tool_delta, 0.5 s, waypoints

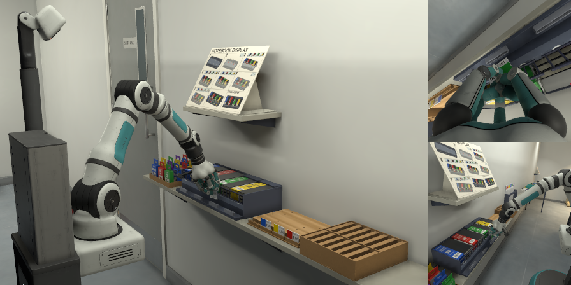R -17 561 1827, 35 92 18, 77 -39 51, 2, tips 0 -3 143, -14 4 118, 6 10 148, -6 10 148, 20 7 92. Base. Camera 637, 0 19 98, 100 2 0

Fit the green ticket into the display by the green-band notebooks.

R500495517500499498498t500507495i497501495m495494496r504495497l500500503 B500500500
